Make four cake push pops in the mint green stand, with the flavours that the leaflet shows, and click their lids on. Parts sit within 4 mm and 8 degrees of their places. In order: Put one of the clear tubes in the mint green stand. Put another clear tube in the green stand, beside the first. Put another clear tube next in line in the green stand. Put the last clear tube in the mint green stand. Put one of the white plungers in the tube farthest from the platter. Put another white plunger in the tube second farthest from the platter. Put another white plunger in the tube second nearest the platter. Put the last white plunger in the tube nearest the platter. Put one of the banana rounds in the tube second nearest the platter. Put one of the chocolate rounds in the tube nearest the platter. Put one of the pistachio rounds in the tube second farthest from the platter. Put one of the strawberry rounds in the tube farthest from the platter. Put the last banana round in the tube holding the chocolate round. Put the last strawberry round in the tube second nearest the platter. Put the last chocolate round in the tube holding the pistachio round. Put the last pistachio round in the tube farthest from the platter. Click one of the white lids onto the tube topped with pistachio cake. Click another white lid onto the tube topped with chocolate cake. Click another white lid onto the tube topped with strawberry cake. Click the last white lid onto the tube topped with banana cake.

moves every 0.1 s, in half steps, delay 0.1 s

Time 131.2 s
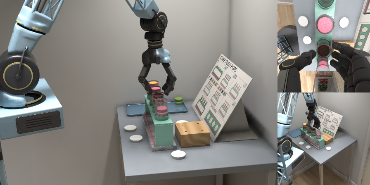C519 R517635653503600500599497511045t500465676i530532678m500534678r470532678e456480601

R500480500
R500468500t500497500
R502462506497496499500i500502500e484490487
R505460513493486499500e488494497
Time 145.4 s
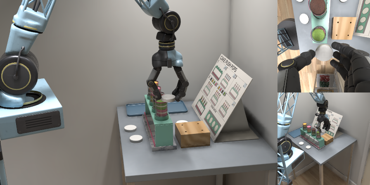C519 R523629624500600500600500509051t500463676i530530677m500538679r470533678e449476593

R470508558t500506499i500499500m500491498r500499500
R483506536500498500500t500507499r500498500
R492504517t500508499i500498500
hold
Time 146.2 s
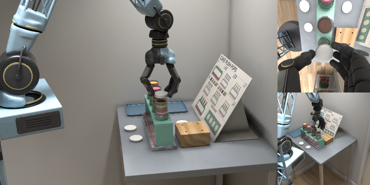C519 R519630633500600500599500510051t500463676i530529677m500538679r470531678e449476596

R497532499t500502499m500494499
R498538501t500504499m500492498
R500530500t500505499i500499500m500491498r500499500e523512499
R499520498t500508499i500498500r500498500e518508497
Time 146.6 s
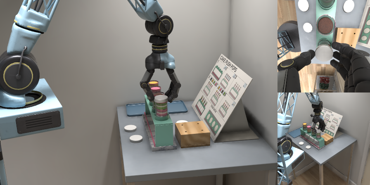C519 R519637633500600500599500510051t500462676i530530677m500537678r470532678e453478598

R499516498t500510498m500491499
R500512500r500498500
R500510500t500510498i500498499m500489498r500498499
Rt500517496i500494499m500484497r500494499
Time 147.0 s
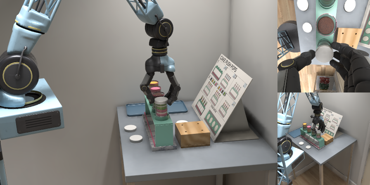C519 R518638633500600500599500510050t500464675i530528677m500538678r470530677e455479597

R500508500t500522494i500491498m500480496r500491498
hold
R499508498t500523493i500493498m500477495r500494498
R499510498r500496499
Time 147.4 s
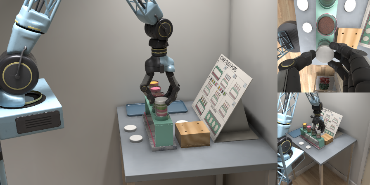C519 R518638633500600500599500510049t500466675i530524676m500538678r470524676e455479598

R497510499r500497499
R497512499
R497514499
R499516498
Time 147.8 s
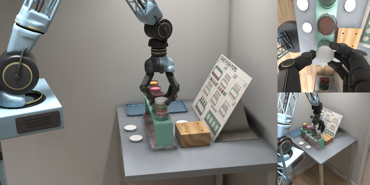C519 R518639633501600500599499510048t500467675i530524676m500539678r470524676e454479598

R499520498t500523493i500494498m500480496
R499522498
R499522498
hold
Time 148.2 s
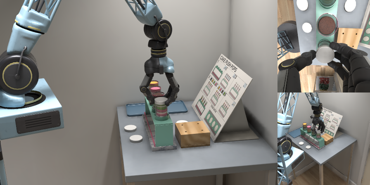C519 R518639633501600500599499510048t500467674i530524676m500539678r470523676e455479598

R500518500
R500508500
R499498498
R499490498
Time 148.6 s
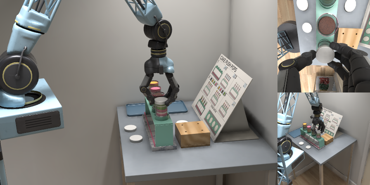C519 R518639633501600500599499510049t500468675i530525676m500540678r470524676e454479598

R500482500
R500484500
Rr500495498
hold
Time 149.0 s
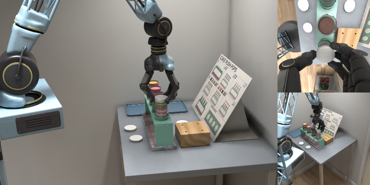C519 R518637633500600500599500510049t500468675i530525676m500540679r470524676e453478597

hold
hold
R500504500
R500510500t500516495i500494498m500483497r500497499
R500512500t500505499i500498500m500494500r500499500
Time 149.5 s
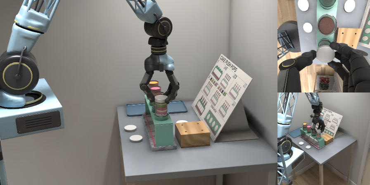C519 R518638633500600500599500510049t500468675i530525676m500540679r470524676e454479597

R499510498t500499500i500501500m500501500r500501500
hold
R502502499i500501500m500501500r500501500
Rt500499500i500501500r500501500
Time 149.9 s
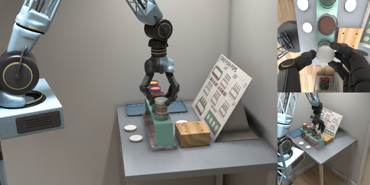C519 R518639633500600500599500510053t500466675i530527677m500542679r470525676e455479598

R504500500t500497500i500503500m500503500r500504500
Rt500492500i500511500m500506499r500512500
R503500501t500491500i500515501m500505499r500517501
Ri500511501m500502499r500512501
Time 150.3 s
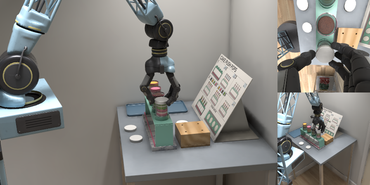C519 R519639633500600500599500510063t500460675i530536677m500547678r470535677e455479598

Rt500497501i500505501m500499500r500505501
Rm500497500
Rm500497500
Rm500497500
R500494500t500496500i500504500m500501500r500504500
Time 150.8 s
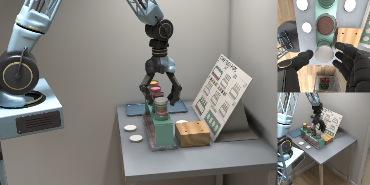C519 R519639633500600500599500510064t500457676i530541678m500545678r470540678e455479598

R500484500
R500468500m500501500
R499452498
R490446502500490500500m500499500
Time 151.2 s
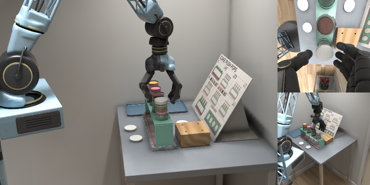C519 R519635633500600500599500510068t500454676i530544678m500545678r470544678e451477596

R472452505500474500500
R448470511500450500500
R427488518500430500500
R414512522501416502500
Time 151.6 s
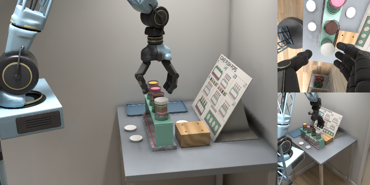C519 R512626634501600500594499533068t500454676i530544678m500545678r470544678e441473593

R409534521499408503500
R415560521499406503500
R425584519501408502500
R444606517501416502500
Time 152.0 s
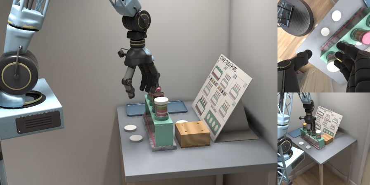C519 R494635639500600500556500583068t500453676i530544678m500545678r470544678e443473594

R468618518500428500500
R491624519500440500500
R509622520500450500500
R519612518502458499500
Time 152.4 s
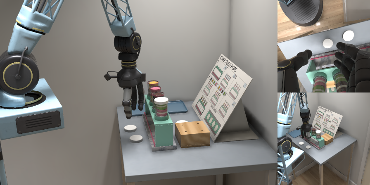C519 R489658643500600500510500599068t500453676i530544678m500545678r470544678e463486605

R518590516502468499500
R514562512501480497500
R509530505499492498500
hold
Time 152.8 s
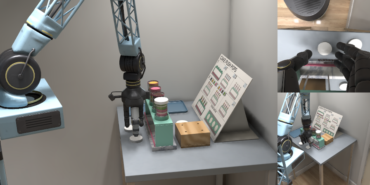C519 R492675646500600500489500599068t500453676i530544678m500545678r470544678e474496615

hold
hold
R502522504
R502544506t500502500i500498500m500498500r500499500
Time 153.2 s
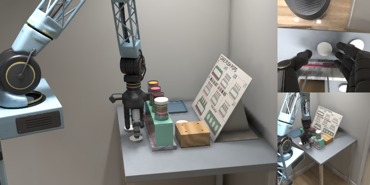C519 R492676646500600500490500599068t500453676i530544678m500545678r470544678e474497616

R502552506t500505500i500495500m500495500r500495500
R501538502t500509500i500492500m500491500r500492500
R499520498t500506500i500495500m500495500r500495500
Ri500499500m500498500r500499500
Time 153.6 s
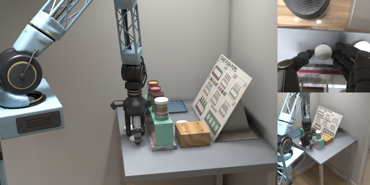C519 R492684647500600500490500599057t500459676i530539678m500540678r470539678e477502622

Rt500506499i500496500m500496500r500497500
Rt500510498i500494499m500493499r500495499
hold
Rt500508499i500494500m500492500r500496500
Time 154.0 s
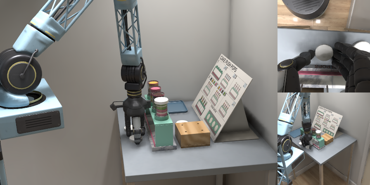C519 R492684647500600501490499599052t500464675i530536677m500539677r470535677e477502622

Rm500491500r500497500
Ri500497500r500497500
Rt500507499m500490500
R499498498i500498500m500489499r500498500
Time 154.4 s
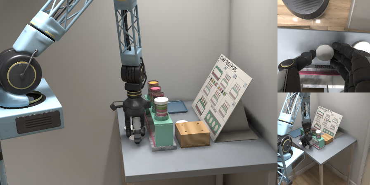C519 R492684647500600501490499599051t500466675i530531677m500540678r470531677e477502622

R499484498
R499460498m500487498
R500432500t500506499m500489499
R500408504500504500500t500505499m500490499
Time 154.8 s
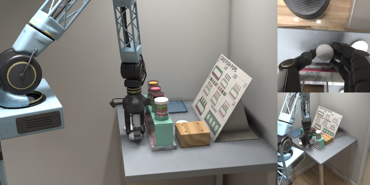C519 R492677646500600500490500599050t500465675i530530677m500539678r470530677e474497617

R497394512500512500500t500504499i500501500m500491499r500501500
R497384523500522500500r500501501
R500378530500534500500t500503500m500492499r500502501
R509376535501546502500e424446450
